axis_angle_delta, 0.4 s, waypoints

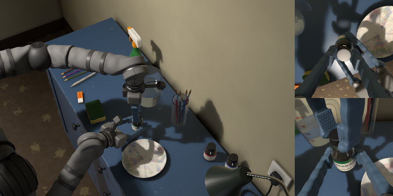R 564 -165 870, 93 0 -37, 0 -100 0, 40. L 558 -165 930, 0 0 -100, -78 -63 0, 30. Camera -57 -838 2131, 45 45 -77, 69 -72 -2

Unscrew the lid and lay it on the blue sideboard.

right position: 0.0 0.0 0.1; gripper: 3.1
left position: 0.0 0.0 -0.1; rotation: 0.04 0.03 1.00 2.6; gripper: 2.1
